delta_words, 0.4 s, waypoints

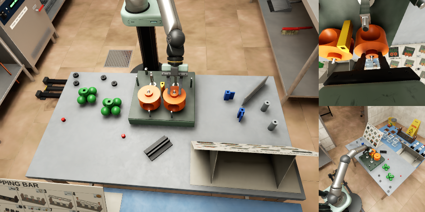R 12 762 605, -6 80 -60, 100 1 -9, 37. Base. Camera 912, -6 82 57, 100 7 0

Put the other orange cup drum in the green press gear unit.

R down 1 open 21 B500500500
